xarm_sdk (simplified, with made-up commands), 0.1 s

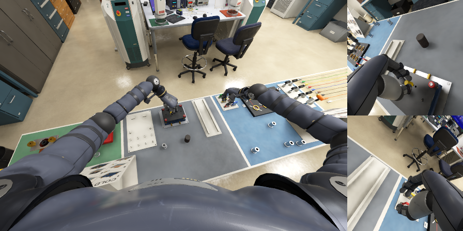R 576 -338 151, 0 0 -100, 97 24 0, 25, tips 15 27 125, 24 67 126, 6 66 125, -10 40 66, -22 39 60. L 526 16 112, 0 0 -100, 41 91 0, 4, tips 15 -38 124, 24 -56 125, 6 -58 125, -10 -41 58, -21 -41 52. Base. Head 0 59. Camera 119 -2 735, 52 0 -85, -1 -100 0
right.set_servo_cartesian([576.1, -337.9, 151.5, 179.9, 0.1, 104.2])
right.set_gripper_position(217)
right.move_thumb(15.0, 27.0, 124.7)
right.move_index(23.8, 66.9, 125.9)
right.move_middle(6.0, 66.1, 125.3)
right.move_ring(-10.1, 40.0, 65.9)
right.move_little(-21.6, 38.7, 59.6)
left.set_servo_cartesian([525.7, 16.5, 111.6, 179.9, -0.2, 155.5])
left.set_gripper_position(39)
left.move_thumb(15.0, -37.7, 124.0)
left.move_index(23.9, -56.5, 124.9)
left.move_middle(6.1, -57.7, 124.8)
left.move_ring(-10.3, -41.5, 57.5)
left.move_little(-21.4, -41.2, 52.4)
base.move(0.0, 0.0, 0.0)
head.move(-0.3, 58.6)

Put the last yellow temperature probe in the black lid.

right.set_servo_cartesian([575.8, -337.2, 151.9, 179.9, 0.1, 104.2])
right.set_gripper_position(222)
right.move_thumb(15.3, 26.5, 124.7)
right.move_middle(6.0, 65.9, 125.2)
right.move_ring(-10.1, 40.0, 65.4)
right.move_little(-21.4, 38.7, 59.7)
left.set_servo_cartesian([525.8, 16.3, 105.5, 179.9, -0.2, 155.2])
left.set_gripper_position(0)
left.move_thumb(16.0, -42.0, 122.8)
left.move_index(22.8, -54.0, 124.1)
left.move_middle(6.0, -55.8, 123.9)
left.move_ring(-10.6, -41.7, 57.2)
left.move_little(-20.9, -41.1, 52.4)
